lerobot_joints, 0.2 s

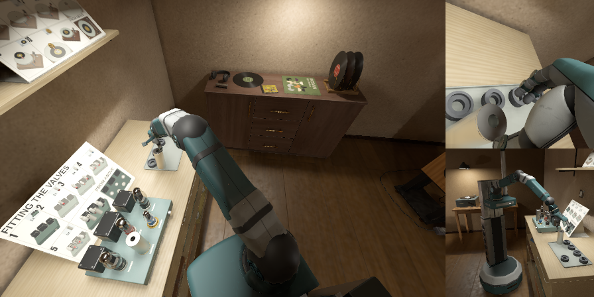R joints -15 61 67 15 0, 764 202 974, 0 0 -100, 97 26 0, 63, tips 15 8 124, 22 86 126, 4 86 126. Torso joints 755. Base. Camera 12 142 1704, 61 -26 -75, -39 -92 0
{"j1.pos": -14.9, "j2.pos": 61.1, "j3.pos": 66.7, "j4.pos": 15.0, "j5.pos": 0.1, "grip.pos": 65, "thumb_x.pos": 15.2, "thumb_y.pos": 8.0, "thumb_z.pos": 124.3, "index_x.pos": 21.5, "index_y.pos": 85.6, "index_z.pos": 125.7, "middle_x.pos": 3.8, "middle_y.pos": 85.5, "middle_z.pos": 125.5, "t1.pos": 755.0, "forward.pos": 0.0, "left.pos": 0.0, "turn_left.pos": 0.0}

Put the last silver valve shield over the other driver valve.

{"j1.pos": -15.2, "j2.pos": 61.2, "j3.pos": 66.5, "j4.pos": 16.4, "j5.pos": 0.0, "grip.pos": 65, "thumb_x.pos": 15.3, "thumb_y.pos": 7.8, "thumb_z.pos": 124.3, "index_x.pos": 21.5, "index_y.pos": 85.8, "index_z.pos": 125.7, "middle_x.pos": 3.8, "middle_y.pos": 85.7, "middle_z.pos": 125.6, "t1.pos": 755.0, "forward.pos": 0.0, "left.pos": 0.0, "turn_left.pos": 0.0}
